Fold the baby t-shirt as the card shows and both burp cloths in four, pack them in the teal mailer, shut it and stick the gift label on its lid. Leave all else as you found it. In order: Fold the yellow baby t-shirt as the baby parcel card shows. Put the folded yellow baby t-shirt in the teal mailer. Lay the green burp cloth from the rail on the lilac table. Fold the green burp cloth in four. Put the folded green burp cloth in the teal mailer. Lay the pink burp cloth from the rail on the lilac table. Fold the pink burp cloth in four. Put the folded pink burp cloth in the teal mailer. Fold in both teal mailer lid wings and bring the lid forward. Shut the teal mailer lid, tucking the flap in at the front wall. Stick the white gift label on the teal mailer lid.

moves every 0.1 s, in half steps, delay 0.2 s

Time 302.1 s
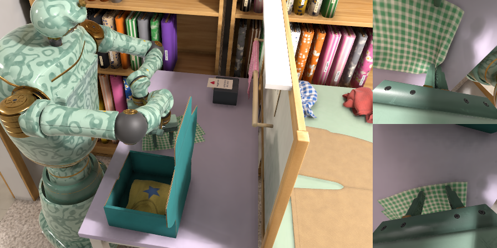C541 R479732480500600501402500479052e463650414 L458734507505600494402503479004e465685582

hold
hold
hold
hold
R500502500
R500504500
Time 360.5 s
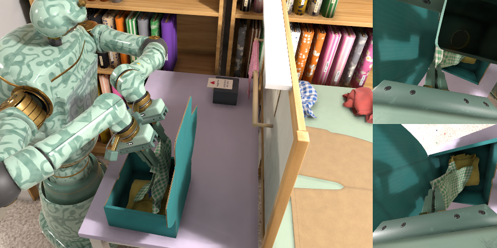C541 R478674405544590498412544518004e405632352 L483675428542589484412545519004e474640506

R486450508500500503500 L486450508
R486446508501498504500 L484446510500498503500
R483444511 L483444511500498503500
R484444516500498503500 L482444513501498504500
R484446516500498503500 L482446516
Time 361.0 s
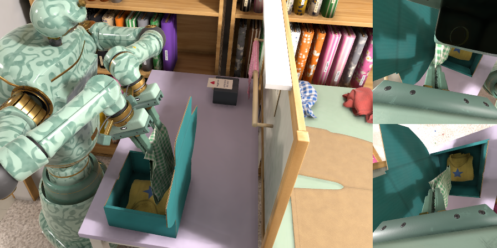C541 R475661407542591499411542518004e405627354 L480662430540590485411542518004e472630507

R487448516500498503500 L483448517500498503500e493466507
R489454517501498504500 L486454517501498504500
R490460518 L487460518
R493472518501500504500 L491470520501498504500
R497480520500498503500 L494480520
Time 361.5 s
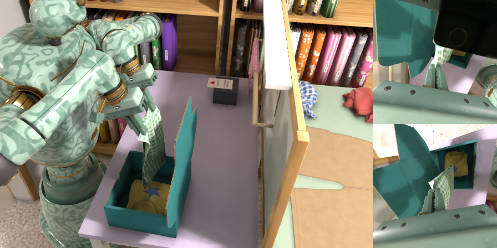C541 R471649411539592500409539516004e407620357 L476650434537592486410539517004e470620510

R501488524500496503500 L497488523500498503500
R503492528500496503500 L499494530501496501500
R506496537500496503500e521480518 L501496538501494501500
R507496544500494503500 L503496545500494503500
R511496551501494501500 L507496552500494503500
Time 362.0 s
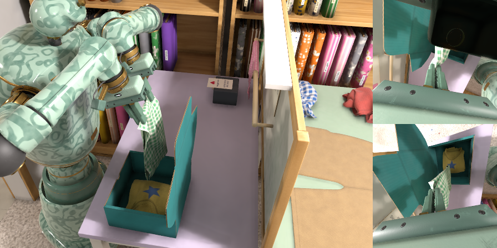C541 R472646418537593501408536514004e411615360 L475647441536593488408537514004e471616516

R511496557501494501500 L507496558500494503500
R513496561501494501500 L506496562501494504500
R513496564500494503500 L507496564501494504500
R513498564500494503500 L508498565503494503500e511498557
R514498562501494501500 L507498564501494501500
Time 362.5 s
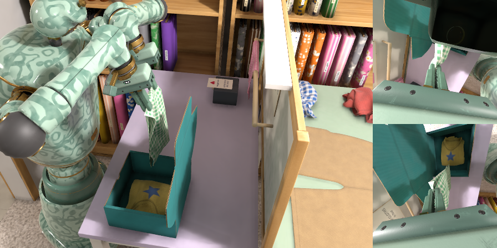C541 R475645432534594504406534509004e422610369 L477646456534593489407535509004e475614530

R513498561501494501500 L507498561501494501500
R514498559501494501500 L508500559500494503500
R515500558500494500500 L510500558500494503500
R518502555500494500500 L513502555501494501500
R521502555500492500500 L515502555501492501500e501508550
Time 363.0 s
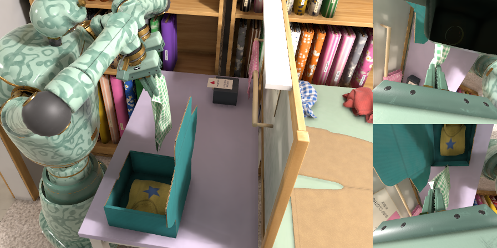C541 R479645448532594506405532504004e432606380 L480646472533594491406533505003e476614545

R524504555500492500500e528490545 L517504557500492500500
R525506557501492499500e530494547 L520506557500492500500
R527506558501492499500 L522506557501492499500
R528510554500492500500 L523510554503492500500
R531510551499492499500 L524510552500492500500
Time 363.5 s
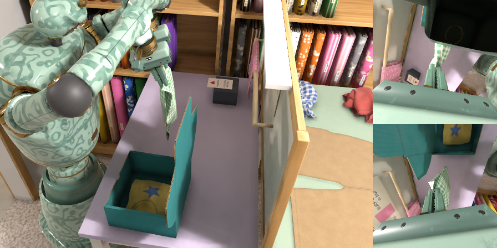C541 R485646463532594508405532498004e441605392 L485647486533594493406533498003e476616559

R532512550500494497500 L524510550500492500500
R531512548501494499500 L524510547500492500500
R530512541501492499500 L523512542500492500500
R528512537500492500500 L524514538500494500500
R530514535500494497500 L524516535501494499500e501528524
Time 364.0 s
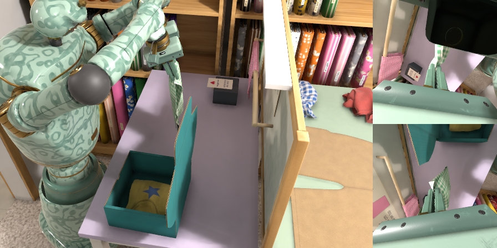C541 R494649475531594510406532492004e448607404 L491650499533594496406533492003e475620570

R531518534501496496500 L525518531501494496500e501528524
R532524530501496496500e508510517 L527524530501494496500e500530523
R534528528501494496500e518520527 L530528530501494496500
R537532528500494494500 L532532530501494496500
R540536528500496494500 L534534528501496496500
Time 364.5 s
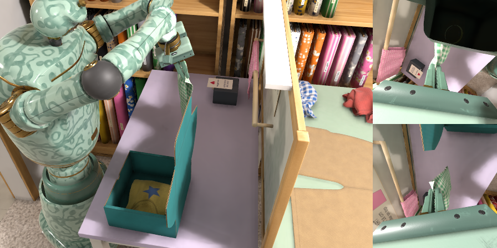C541 R502655483533594512407535487004e452610412 L499656507536593498407535487003e475628577

R538536527501496496500 L534536526501496496500
R535534524501496496500 L532536524500496494500
R532534521501494496500 L531534523500494494500
R531532520500496494500 L528532520
R527528516500496494500 L524528516501496496500
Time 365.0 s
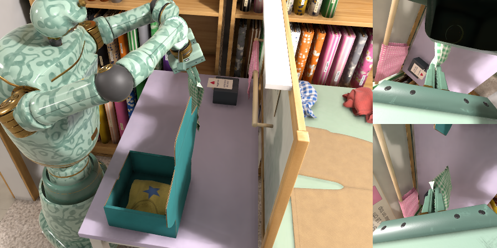C541 R512665490536592514409538483004e457618419 L507666514539592500409539484003e475638582

R521522513 L518524513501496496500
R514516509500496497500 L514516509
R508508506 L508508506500498497500
R503504503501498499500 L503504503
hold
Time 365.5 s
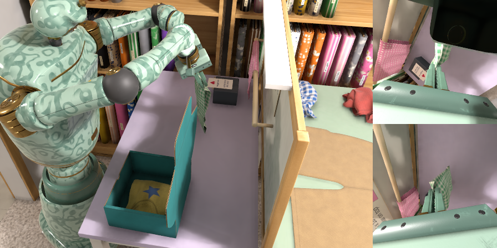C541 R517670493538591515410540481004e459622423 L512671517541591502411541482003e475644583

L499498499500498500500
hold
hold
R497502500 L497504500
R496508499 L496510501499500501500
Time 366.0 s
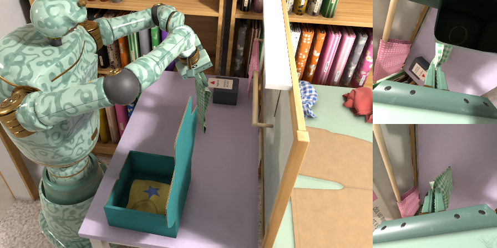C541 R518671494538591516411540481004e459622423 L513672517542591502411541481003e475644583

R494518497499500501500 L494518500
R493524499 L493522499500500503500
R490530499500500503500 L490530499500500503500
R489532497500500503500 L489532497499500504500
R487532496499500504500 L489534497e500528500
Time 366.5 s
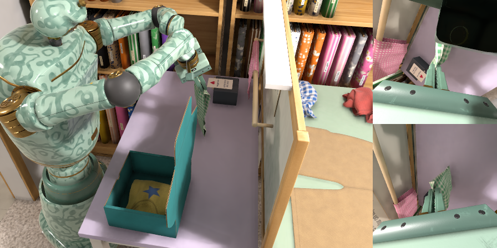C541 R516676493537592515410539481004e460625422 L511677517540592502410539481003e475647584

R487532496 L489532497500500503500
R486532497 L486530497500500503500
R484528496500500503500 L483528497499500504500
R482526496499500504500 L482528496
R479528496499500504500 L479530496500500503500
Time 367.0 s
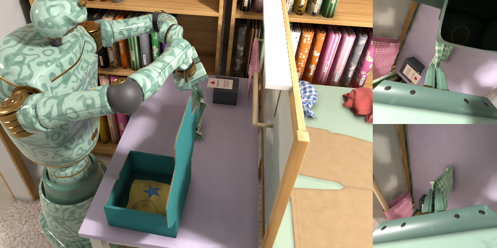C541 R513684492535593515409537480004e461629420 L508685516537593501409537481003e474652584

R476532496 L476530496500500503500
R475530494500500503500 L476530496499500504500
R473530493499500504500 L475530494
R472530494499500504500 L472530494499500504500
R472532494499500504500 L470530493
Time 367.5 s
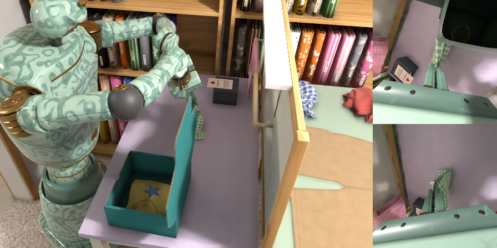C541 R507692491532594514408534480004e462632417 L502693515535594500408534481003e474656585

R470530493 L469532494501500504500
R469530494500500503500 L470532493501500504500
R469530494499500504500 L472530494499498504500
R472530494499500504500 L472530494499500504500
R472530494499500504500 L472530494499500504500
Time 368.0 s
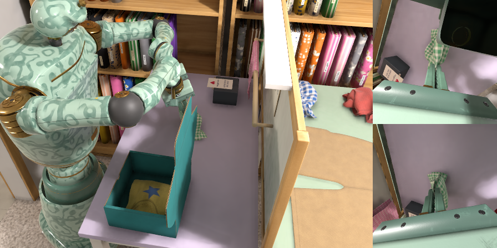C541 R500700490529595513407531480004e462635414 L495701513531595500407531480003e473660585

R472530494500500506500 L472530494499500504500e496526499
R472530494500500506500 L472530494499500504500
R472530494499500504500 L472530494500500506500
R470532493497500506500 L472532494500500506500
R470532493499500507500 L472532494497500506500
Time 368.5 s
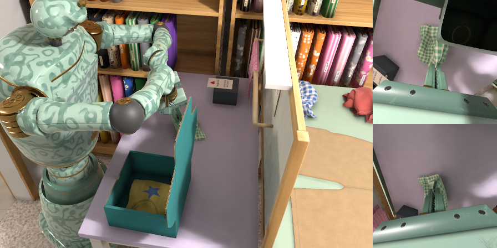C541 R493708488525596512406527480004e462639413 L488710512528596499406527480003e472666584

R469532494500500506500 L469532494497500506500
R469532494499500504500 L469532494500500506500
R470532493497500506500 L470532493500500506500
R472530494499500507500 L472530494499500507500
R472528494500500506500 L472528494
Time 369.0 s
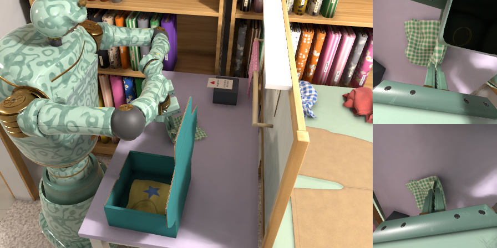C541 R485717486520597511405522480004e462644411 L480718510523597498405522480003e471671583

R470526493500500506500 L472526494499500504500
R470524493499500504500 L470526493499500507500
R472522494497500506500 L472522494
R473520496499498507500e500506500 L472520494499500504500
R472516494 L472516494499500504500
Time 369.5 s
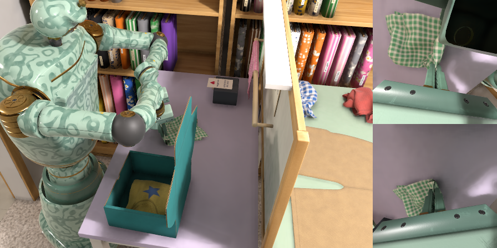C541 R478724485516598510404517480004e462648410 L473725509518598497404517480003e470676582

R472514494499500504500 L472516494499500507500
R472514494499502504500 L472516494499500507500
R470516496499500507500 L472514494500500506500
R469516494499500507500 L470514493499500504500
R467514493499500507500 L470514493497500506500e493520493
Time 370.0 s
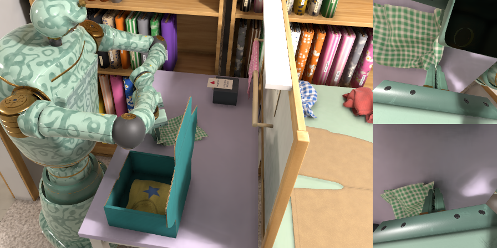C541 R471728484511599509403512479004e462650410 L466729507513599496403512479003e469679581

R470512493 L469514494499500507500e493520496
R472510494499500504500 L470512496500500506500
R473510493500500506500 L473510496500500506500
R475510494500500506500 L477508494499500504500
R479508496499500504500 L480508494499500504500
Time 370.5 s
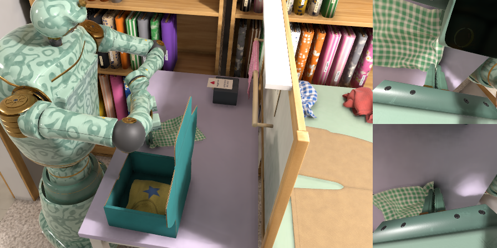C541 R464732482506599508402508479004e462653409 L458733506508600495402507479003e468683579

R483506497499500504500 L482506496499500504500
R487504499499500504500 L486504497499500504500
R492502497 L490502499
L496500499500500503500
hold
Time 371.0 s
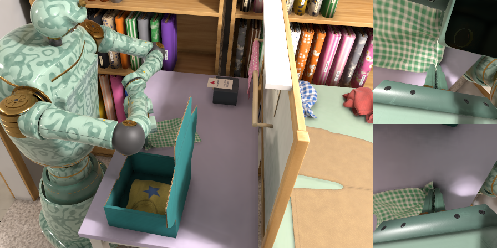C541 R460733481503600507402504479004e462654409 L455734505505600494402504479003e467685579

hold
hold
R494500500500500503510 L496500501500500500510
R489498500500500503524 L492498500500500500521
R483496497499500504500 L486496497499500501500
R480494497499500504514 L484496496500500503512
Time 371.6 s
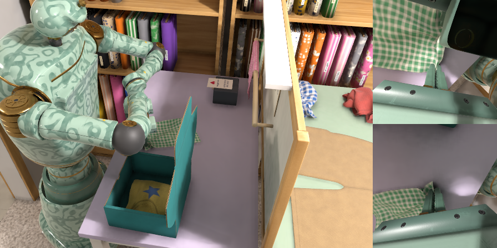C541 R459733481501600507402503479025e462655408 L454735505504600494402503479023e468685578

R482494496 L486496497500500503500
R487494496500500503500 L490492499500500503500
R493490496500498503500 L494484500499502501500
R497482497499498501500 L499474504499504501500
R500474497 L503464508500506500500
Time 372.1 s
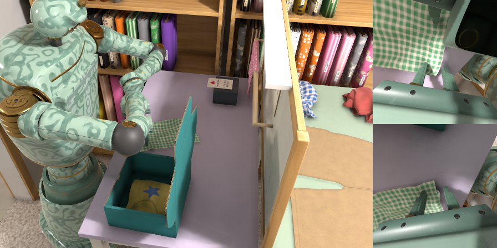C541 R455732480498600507402500479042e462654407 L451733504502600493402501479036e469684577

R500470497499498499500 L506456511500506500500
R501468496 L507458510501506501500
R503468497499496501500 L511466509501508501500
R503476497499496501500 L513474507500514500500
R504484499497496500497 L514482506500518500500e499494510
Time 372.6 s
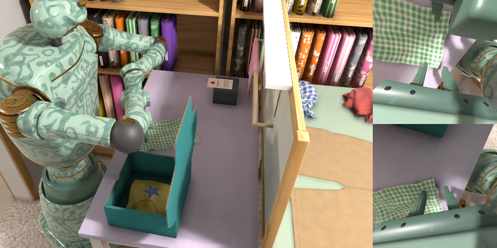C541 R455725479499600506403500477042e461649406 L452724506501600493401500485036e472676579

R504490499499492499500e500484503 L523484503500522500500e497498508
R504496499500486500500e500486503 L533488501501524499500
R503498497500480500500 L542488500501526499500
R501500499500478500500 L547488499500528500500
R504500499499476499500 L551488497500528500500
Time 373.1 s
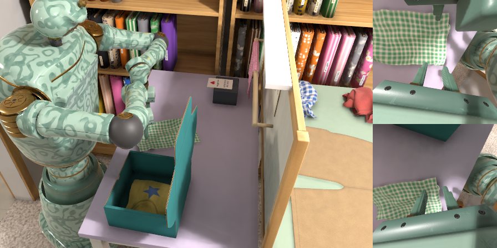C541 R456722479498600505405499469039e462645407 L459719507500600493400501503036e471674582

R504500499499474499497 L554490497501528499500
R504498499500472500500 L557492494501530499500
R504498499500472500500 L555492493501530499497
R504500499500472500500 L554494494501530499500
R504500499499472499500 L551494494500530500500
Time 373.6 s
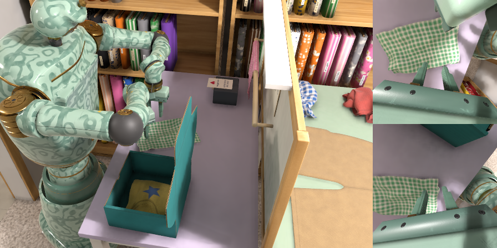C541 R458722478497600504415500448036e462643408 L473717506498600494404500529035e472673580

R503500497499470499500 L548496494499530499500e503512486
R503498497500470500497 L541498493500528497500e503514483
R504498499500472500500 L537500492500528497500
R504498499500472500497 L534500492501526499500
R503500500500472500500 L533506490501526499500
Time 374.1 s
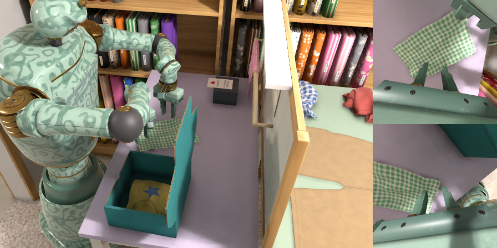C541 R459722478497600503431500427033e462641408 L485716504497600495415500553033e473675576

R504502501500470500500 L534508486500526497500
R506504500499468499500 L533510482499528499500
R506504500499466499500 L533512479500528500500
R504504501500466500500 L531514477501528499500
R504506501500466500500 L531516477500528497500
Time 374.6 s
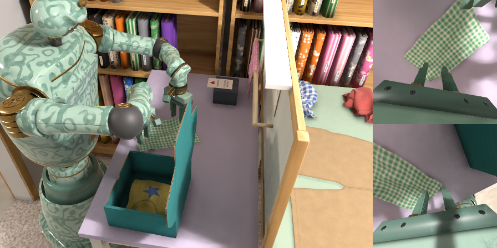C541 R460723478497600501454500411033e462640410 L494718501496600496431500572033e475678570

R504506501500466500500 L528516477500528497500
R506508503500466500500 L527516479499528499500
R506508503500466500500 L526516477499526499500
R504508501500466500500 L524516479501526499500e497522463
R504506501500468500500 L521516479501524499500
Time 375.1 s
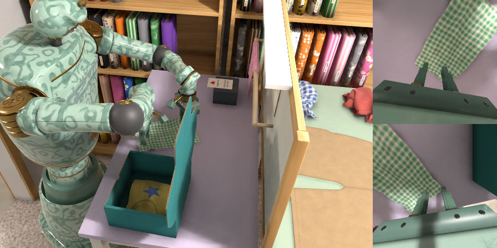C541 R462725478497600500483500401033e462639412 L502723495496600497451501587033e476682561

R504506501500470500500 L518512482500522497500
R504506501500474500500 L516512484499522499500
R501504501500476500500 L511510489499520499500
R501504501500478500500 L507506490500518500500
R501502501500480500500 L506502494501514499500
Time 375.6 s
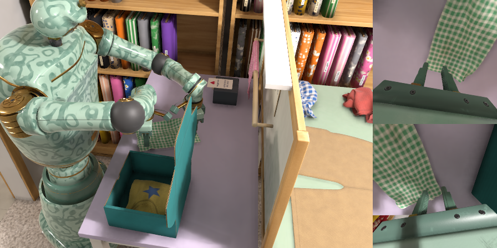C541 R463727479497600499510500400033e462639414 L507727490496600498471501596033e475686553

L503500497500508497500
R497498500500496500500
hold
hold
R499504499 L499504499500500500497
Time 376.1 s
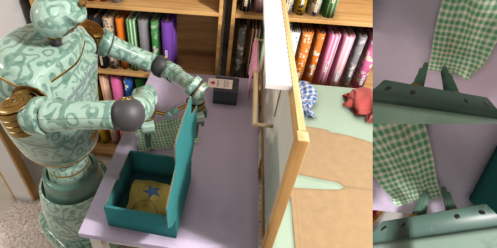C541 R463727479497600499521500402033e463639415 L508727489497600499479501598033e475686552

R497510500 L500508497500500500497
R496512499 L500514497501500499500
R496514499500500497497 L500516497
R494514497 L499516496
R494514497 L499514496
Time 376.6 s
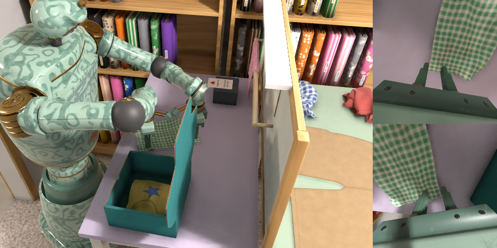C541 R463729479497600499521500402032e463640415 L508730489497600499479500598030e474688551

R496512499 L500514497501500499500
R499512499501502499500 L500512497
R499506499 L499506499
hold
hold
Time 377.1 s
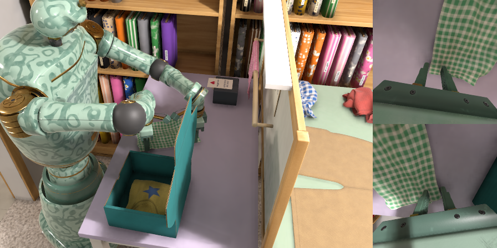C541 R462733478498600500520500402030e463643415 L509733488498600500479500598030e473690549

hold
R500500500 L499500499
R499502501 L499502499
R497504500 L500504500
R499504499 L499506501
R500504500
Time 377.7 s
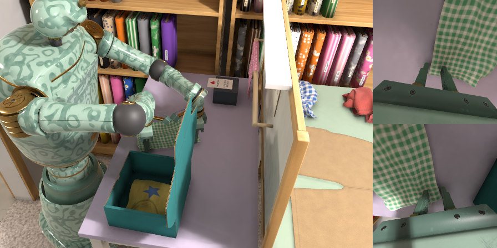C541 R462733478498600500520500402030e463643415 L509734488498600500479500598030e473690549

R500504500 L499504501
R499504501 L500504500
R497504500 L500506500
R499504501500498500496 L500504500500500500495
R499504501 L499504501
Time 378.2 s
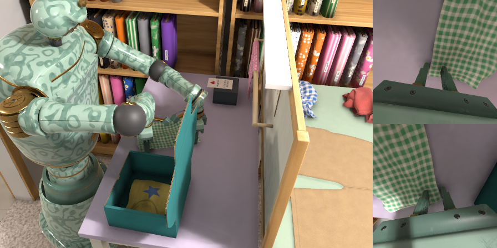C541 R462735478498600500520500402030e463644415 L508736488498600500479500598030e473691549

R497502503500500500494 L497504503500500500496
R497502503 L497504503
R499504501500500500495 L499504504500500500495
R500504503 L499506504
R500502503500500500494 L499506504500500500495
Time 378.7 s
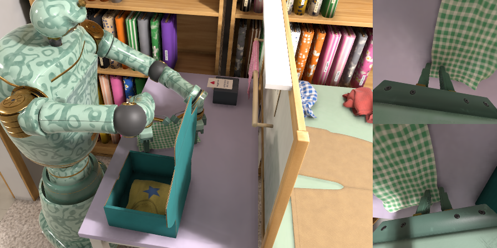C541 R462735479498600500521500402018e463644415 L508736488498600500479500598017e472691550

R499502504 L499504504
R497504503499500501496 L499504504500500500496
R497504503
R499502504500500500495 L499504504500500500495
R499504504 L497504506500500500495
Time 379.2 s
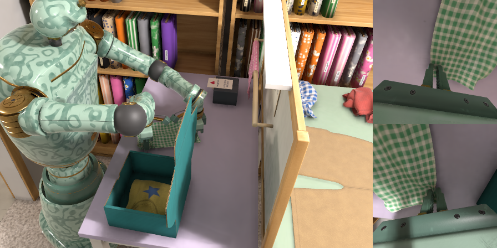C541 R461735479498600500521500402008e463644416 L508736489499600500479500598009e472691550

R499504504 L497504506
hold
hold
hold
L499498501500500500510
L499498501500500503518
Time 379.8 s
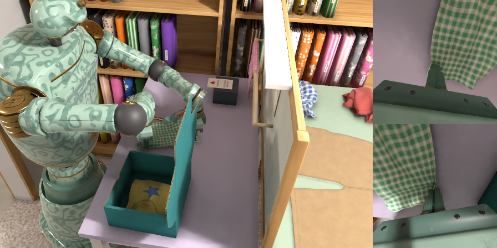C541 R461735480498600500521500402002e463644417 L508736489499600500479500598000e472692551

L500496500
L500494497501498501508
L500494497
L500496497503500500507
L499498496
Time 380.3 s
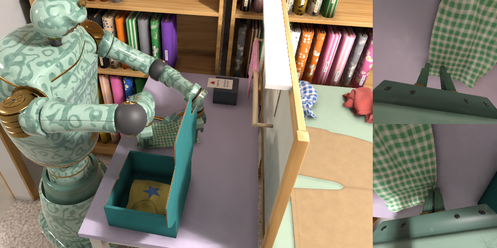C541 R461735480498600500521500402002e463644417 L508735489498600500478499598026e473691551

L497500497504500499500
L499500499
hold
hold
hold
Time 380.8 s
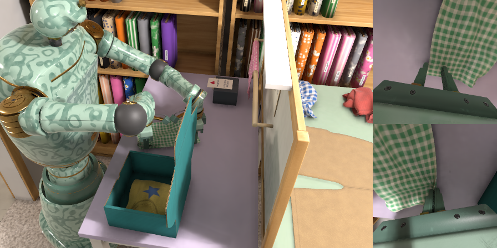C541 R461735480498600500521500402002e463644417 L508735489498600503478497598033e473690549

hold
L499504501
L499506501
L500508500
L500506500
L500508500
hold
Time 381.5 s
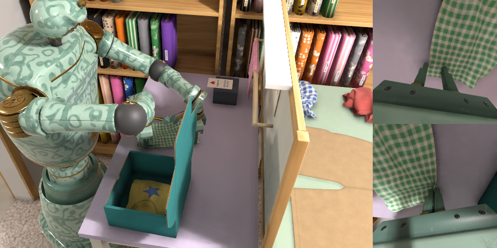C541 R461735480498600500521500402002e463644417 L508736489498600502478497598033e473691549

hold
L499506501501500501495
hold
hold
hold
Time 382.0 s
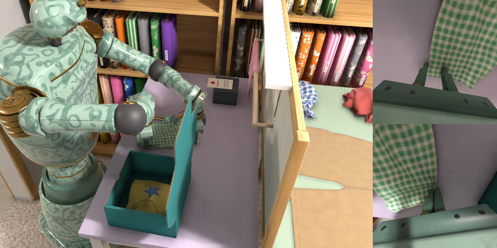C541 R461735480498600500521500402002e463644417 L508736489498600502478497598028e473691549

L499506501500500500495
hold
hold
hold
L500506503501500501494
hold
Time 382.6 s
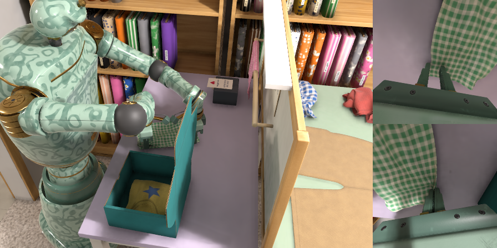C541 R461735480498600500521500402002e463644417 L508736489499600502478498598024e473691550

hold
hold
L499508504500500500494
L499506504
hold
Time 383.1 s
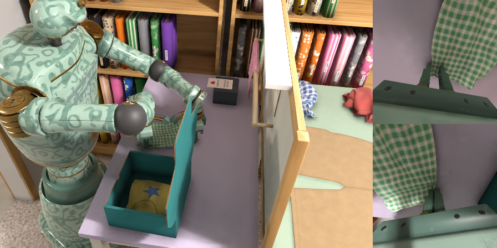C541 R461735480499600500521500402002e463644417 L508736489498600502478498598014e473691550

hold
L500508503501500501495
hold
L500506503
hold
